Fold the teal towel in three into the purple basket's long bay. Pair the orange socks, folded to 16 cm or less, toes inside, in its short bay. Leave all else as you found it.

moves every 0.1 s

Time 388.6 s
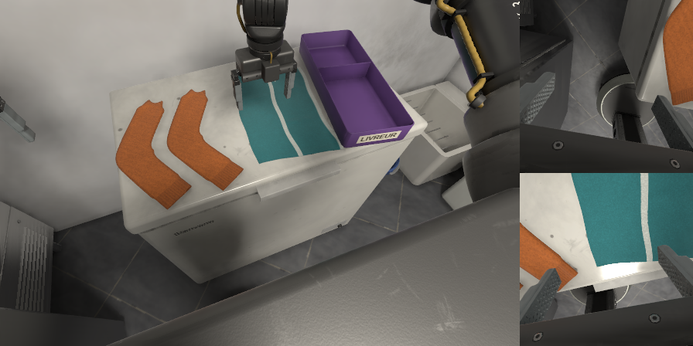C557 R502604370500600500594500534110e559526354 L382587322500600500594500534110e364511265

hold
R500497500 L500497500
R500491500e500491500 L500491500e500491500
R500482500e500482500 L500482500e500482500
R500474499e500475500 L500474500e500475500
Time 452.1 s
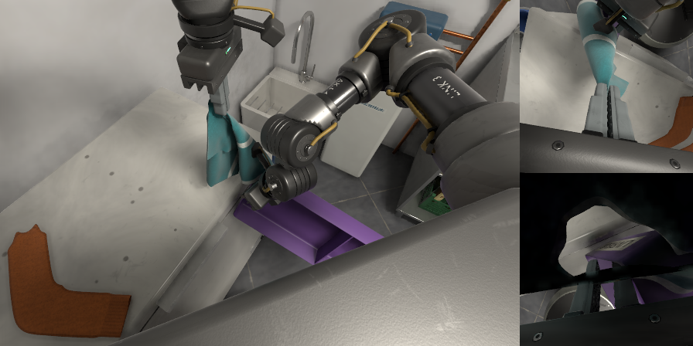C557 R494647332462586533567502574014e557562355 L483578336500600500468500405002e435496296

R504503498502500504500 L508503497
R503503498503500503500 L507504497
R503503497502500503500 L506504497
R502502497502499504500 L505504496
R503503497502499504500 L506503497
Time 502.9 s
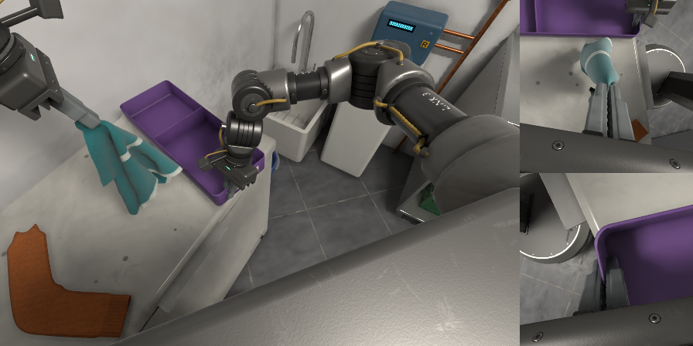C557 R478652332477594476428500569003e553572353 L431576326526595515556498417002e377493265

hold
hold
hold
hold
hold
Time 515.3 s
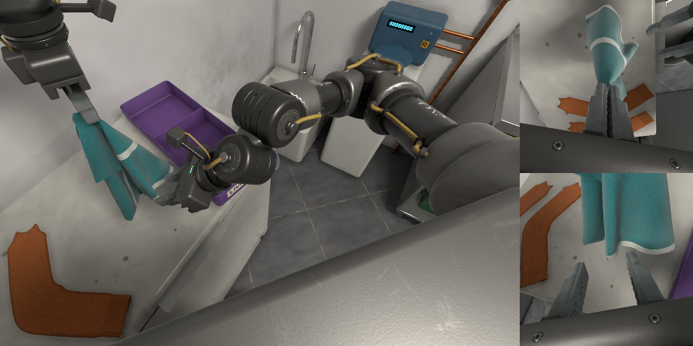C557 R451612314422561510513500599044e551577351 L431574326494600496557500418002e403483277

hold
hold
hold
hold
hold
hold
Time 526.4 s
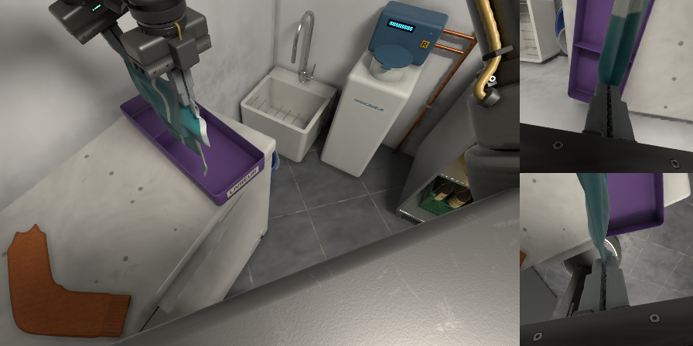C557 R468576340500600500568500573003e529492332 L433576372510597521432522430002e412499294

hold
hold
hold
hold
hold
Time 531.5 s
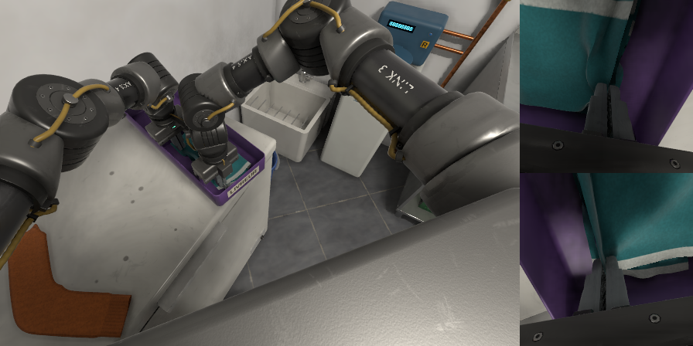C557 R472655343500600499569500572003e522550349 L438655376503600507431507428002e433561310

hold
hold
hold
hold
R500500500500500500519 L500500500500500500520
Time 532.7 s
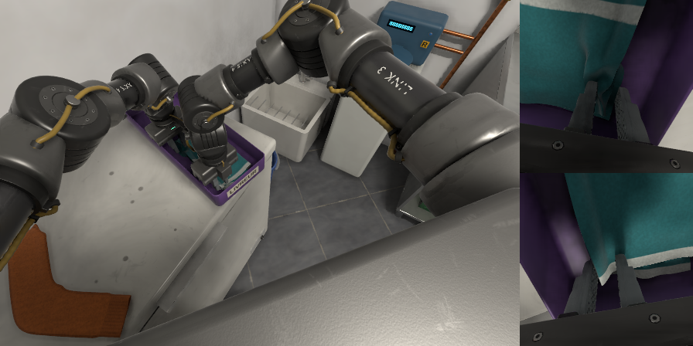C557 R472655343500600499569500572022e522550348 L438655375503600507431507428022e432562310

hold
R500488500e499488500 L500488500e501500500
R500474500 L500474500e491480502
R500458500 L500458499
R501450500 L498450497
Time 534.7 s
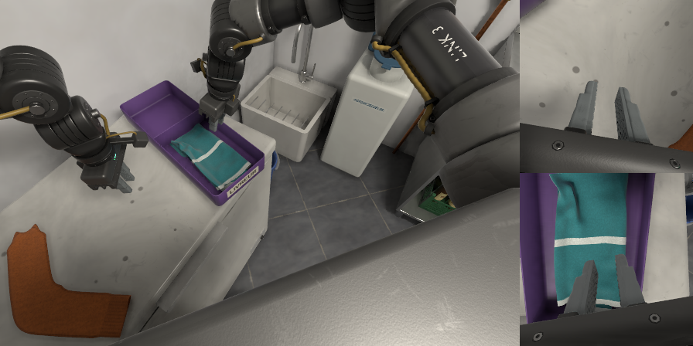C557 R467630377475596509547504588022e538534353 L422631325501600503512503401022e378538290

R460502522504494505500 L524502465498480500500e503503503
R455502518504494505500 L529503470498481500500e514497510
R453502514505495506500 L532503474498481500500e520493514
R450501509505495506500 L534502478498481500500e523496516
R451501505505495505500 L535502482498481500500e524502517
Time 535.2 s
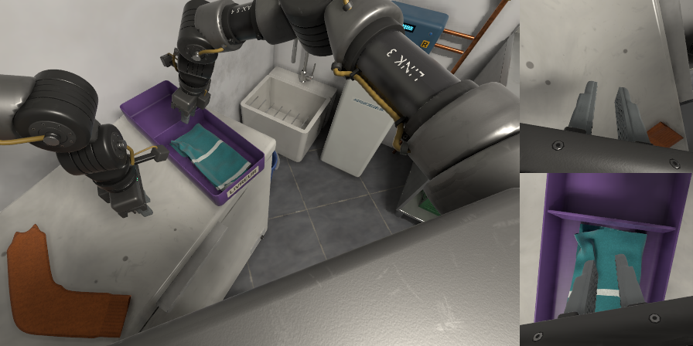C557 R445631384466593512537502593022e522541348 L437632312500600501543501410022e384537294

R456502501504496504500 L531502487499484500500
R465501500503497503500 L524502491499487500500
R480501500502498502500 L514501495
R492500500
hold
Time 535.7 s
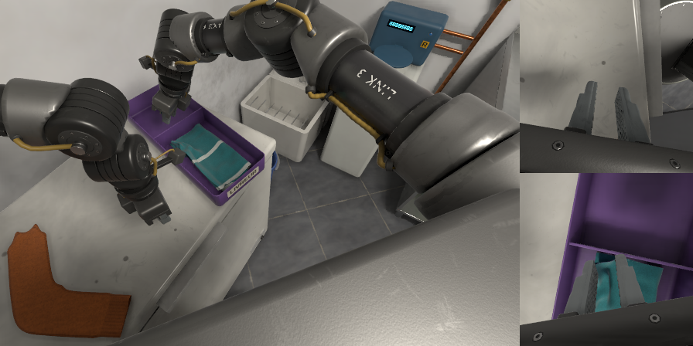C557 R434632385462591514533499594022e510546342 L445633309500600500556500417022e392538299

hold
hold
B500500502
B500500509
B500500520
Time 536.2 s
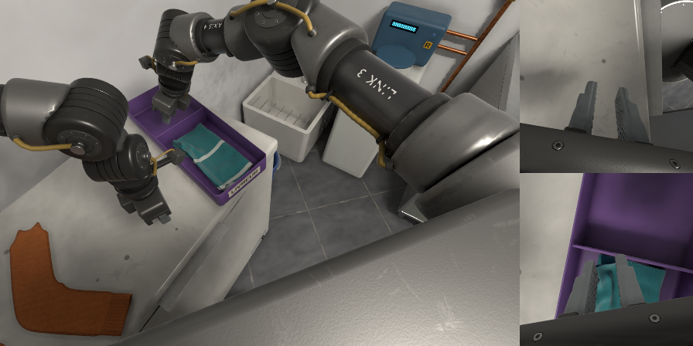C557 R433632385462591514534499594022e510546342 L445633309500600500555500417022e391538299

R499500499 L499500499500499500500 B500500532
B500500542
R497500498 B500500551
L498500499 B500500559
B499500567
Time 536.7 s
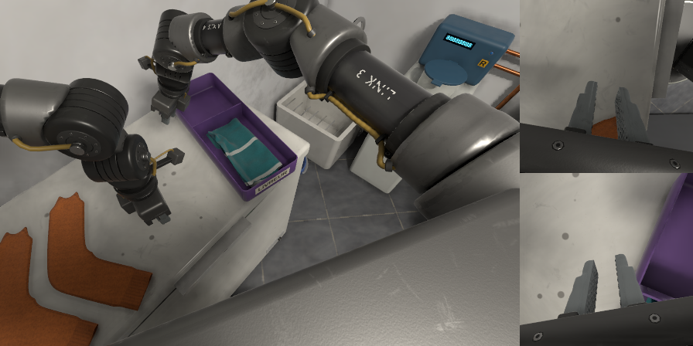C557 R433632384462591514534500594022e513546342 L445633309500600500556500417022e393538302

B499500573
R499499499 B499500577
B499500580
B499500582
B499500582
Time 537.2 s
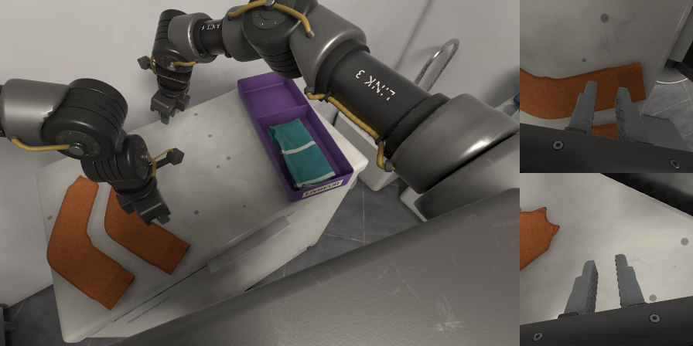C557 R433632384462591514534500594022e510547342 L445633309500600500556500417022e391538299

B499500581
B499500579
B499500575
B499501567
B499501561
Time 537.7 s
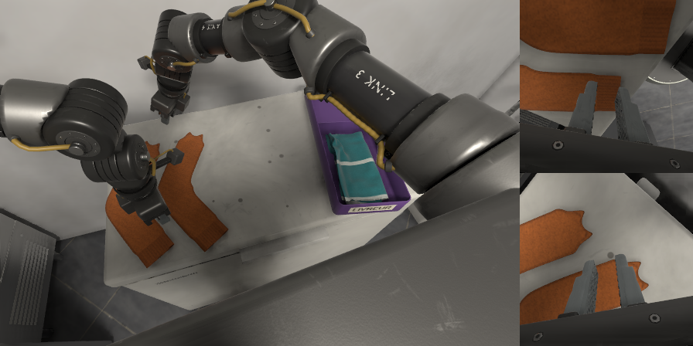C557 R433632384462592514534499594022e510547342 L445633309500600500556500417022e392538299

B499501554
B499501544
R502500500 B499501534
B499501524
R502500501 L502500501 B499501513
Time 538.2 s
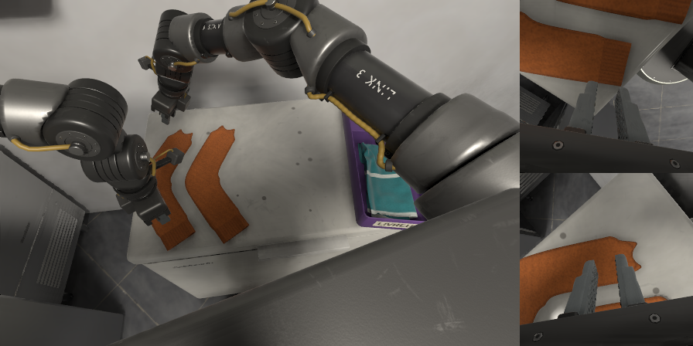C557 R433632384462592514534499594022e510547342 L445633309500600500556500417022e392538299

R502499501
hold
L501499500
hold
hold
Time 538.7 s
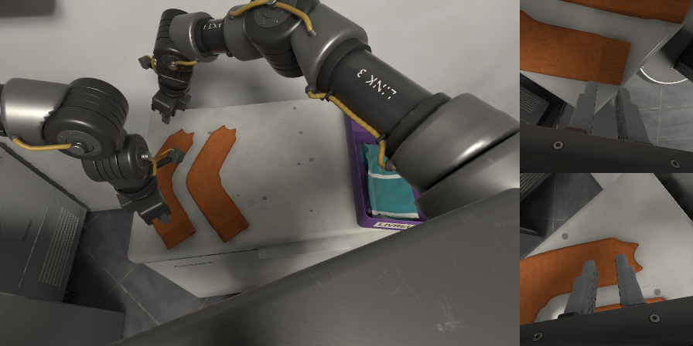C557 R433632384462591514534499594022e510546342 L445633309500600500556500417022e391538299

hold
hold
R501500500
hold
hold
hold
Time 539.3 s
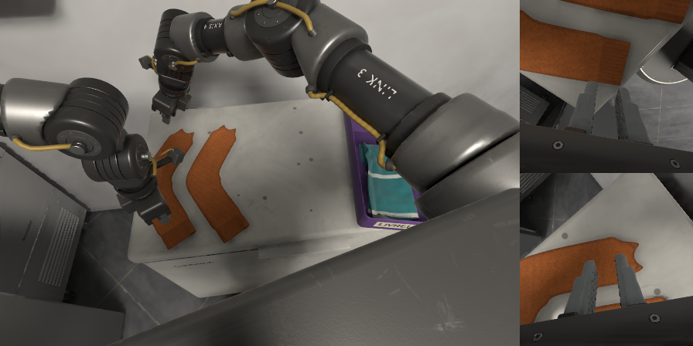C557 R434632384462591514534499594022e510546342 L445633309500600500556500417022e391538299

R502513500499500499514 L501513500500500500514 B500500500
R503526500499501497500 L502526500500501500500
R504539500498501496500 L503538500
R504542501498501496500 L502541501
R504543500 L502543500501501500500
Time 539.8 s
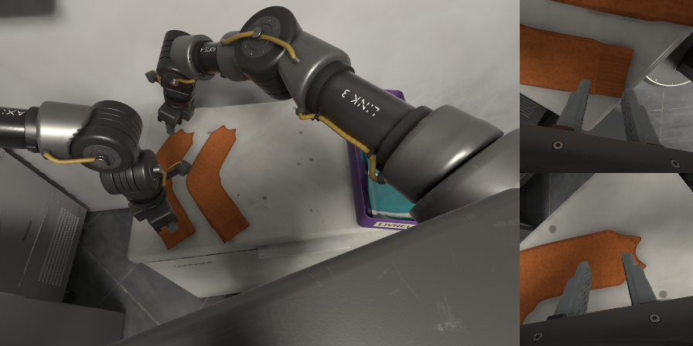C557 R435642385465593512534500594036e505557339 L446643309500600500555500417036e393549300

R503539500500500498500 L501539500
R502530500 L501531499
R500521500 L501521500e503514500
R499510500 L500511499
R499504500
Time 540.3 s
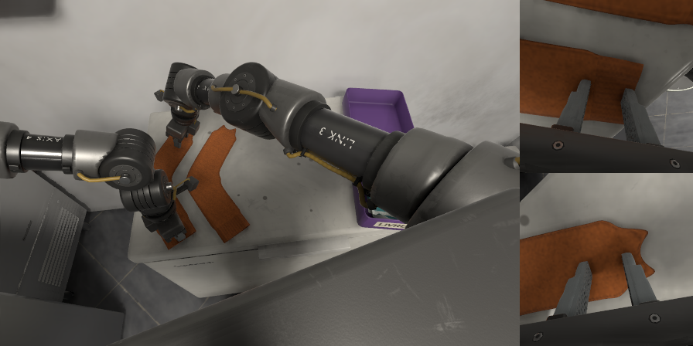C557 R436658385468594512534500594036e499570331 L446658309500600500555500416036e395559301

hold
L500502500
hold
R501502500500500500496 L500502500500500500496
hold
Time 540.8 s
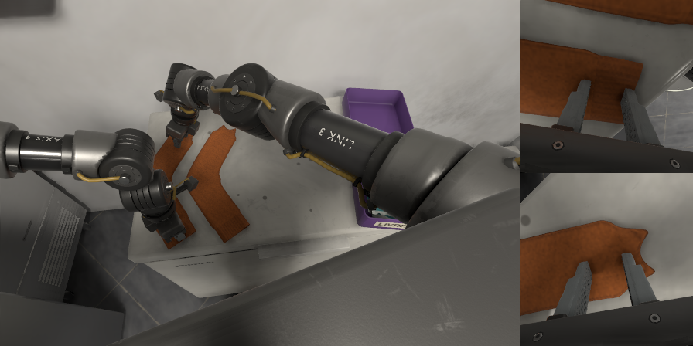C557 R436658385468594512534500594032e499570332 L446658309500600501555501416032e394559301

hold
R500502501500500500496 L500502500500500500496
hold
R500502500500500499496 L499502500500500500496
hold
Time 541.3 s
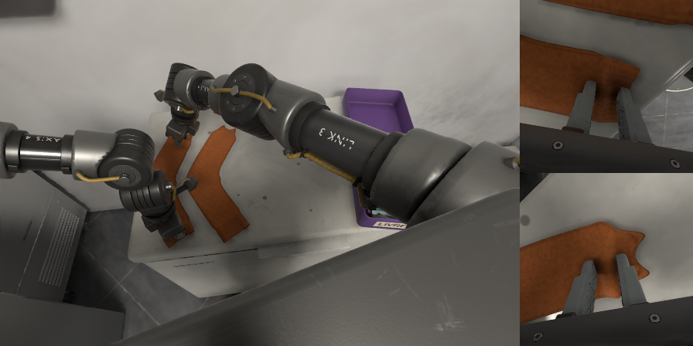C557 R435658385468594512534500594024e499570332 L446658309500600501555500416024e394559301

R500502500500501500496 L499502500500500500496
hold
R501502501500500500496 L500502500499500500496
hold
R500502500500500499496 L499502500500500500496
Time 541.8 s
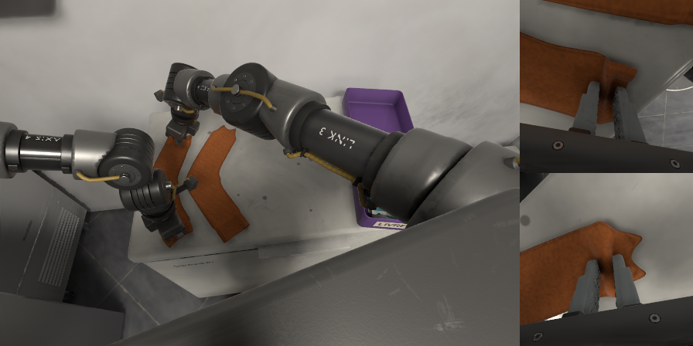C557 R435658385468594512535500594012e499570332 L446658309500600500555500416013e394559301

hold
R500502500500500500497 L499502500500500500496
hold
R501502501500500500497 L500502500500500500497
hold
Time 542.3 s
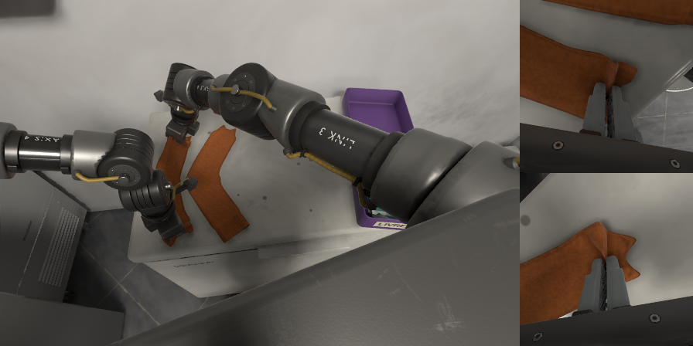C557 R435658385468594512535500594004e499570332 L446658310500600501555500416005e394559301

R500502501500500500497
hold
L500502500499500500497
R501502500500500500505
hold
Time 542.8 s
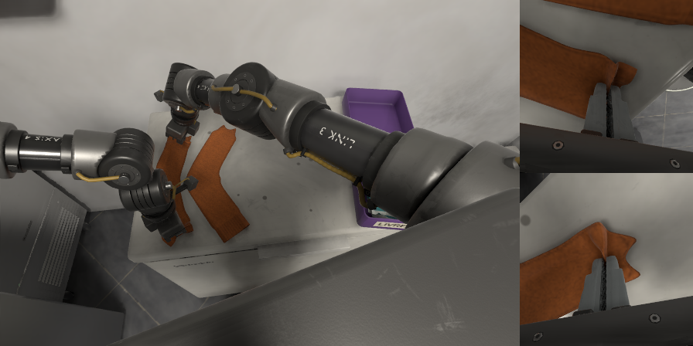C557 R435658385467594512534500594003e499570332 L446658310500600500555500416003e394559301

hold
hold
L500502500500500500505
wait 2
L500502500500500500505
hold
R502497501499501499500 L501497500
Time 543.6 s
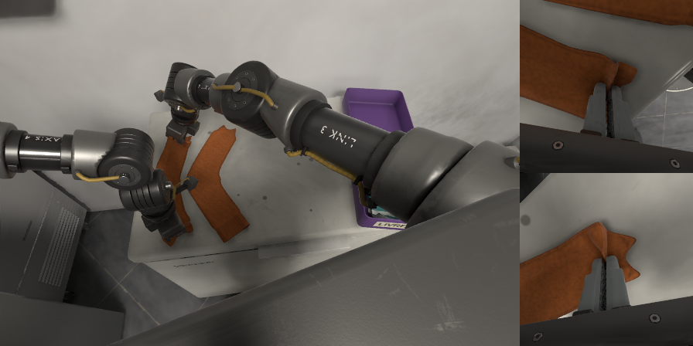C557 R436658385467594512534500594003e500570332 L446658310500600500555500416004e394559301

R504487501 L503485500
R509476501499500497500 L509474501
R518468501498500495500 L518466503
R529471501497500493500 L529471504
R539482502496500491500 L538482507
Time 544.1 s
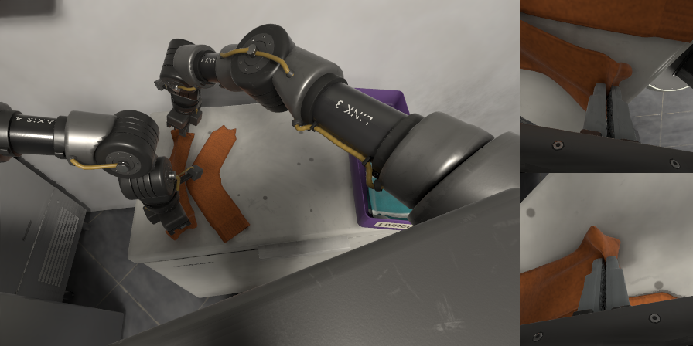C557 R442647385473596510535500594003e506558339 L453647310501600500555500416004e399552303

R543496502495500489500 L544496508e545497517
R545507503495500488500 L545507509500501501500
R543515502495500488500 L543514509
R540521502496500489500 L539521507
R532522501497500491500 L533522506
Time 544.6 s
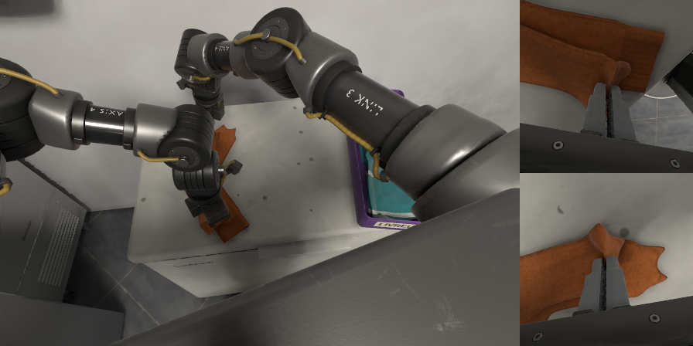C557 R462650386491600503535501594003e510557341 L473650314499600500554500416004e420554310

R525520501498500494500 L524521504
R516515500499500496500 L515514503
L507507501
hold
hold
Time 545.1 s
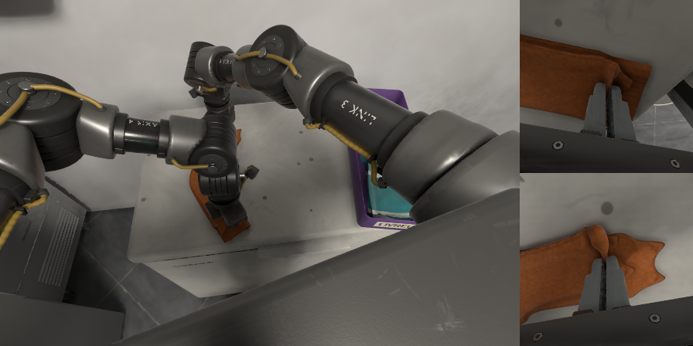C557 R469656387497600501535500594003e510561341 L480656316499600500554500416004e427560310

hold
hold
hold
R501501500
L500500501
hold
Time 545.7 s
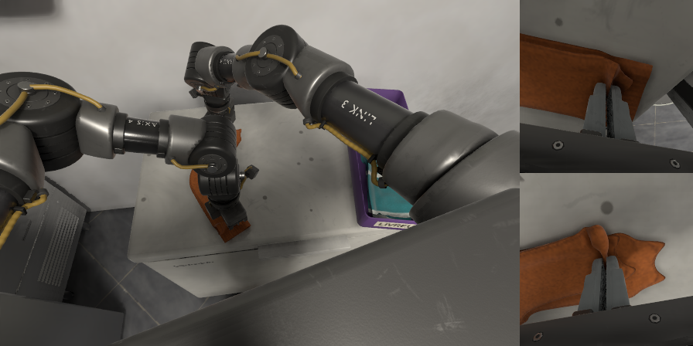C557 R469656387497600501535500594003e510561341 L480656316499600500554500416004e427560310

R500501500
hold
hold
R500501500500500500533 L500500500500500500532
hold
hold
